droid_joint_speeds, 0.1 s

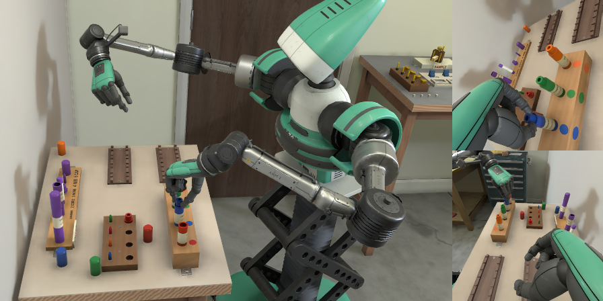R joints 97 49 -65 57 127 -102 -26, 530 -270 185, -48 31 -82, 53 85 0, 21, tips 15 22 124, 15 72 126, 7 43 74, -10 40 66, -22 39 60. L joints 91 56 -69 109 89 -63 -13, 532 122 113, 19 3 -98, -47 88 -7, 4, tips 13 -34 123, 16 -61 125, 6 -45 63, -10 -43 56, -22 -42 51. Torso joints 220. Base. Camera 956 1001 843, -45 -73 -51, -88 47 9

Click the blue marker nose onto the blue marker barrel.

[0.00, -0.02, 0.00, -0.03, -0.01, -0.01, -0.01, 0.78, 0.000, 0.000, 0.000, 0.000, 0.000, 0.000, 0.000, 0.000, 0.000, 0.000, 0.000, 0.000, 0.000, 0.000, 0.000, 0.01, -0.01, 0.01, -0.03, 0.01, -0.02, -0.01, 0.94, 0.000, 0.000, 0.000, 0.000, 0.000, 0.000, 0.000, 0.000, 0.000, 0.000, 0.000, 0.000, 0.000, 0.000, 0.000, 0.001, 0.000, 0.000, 0.00]
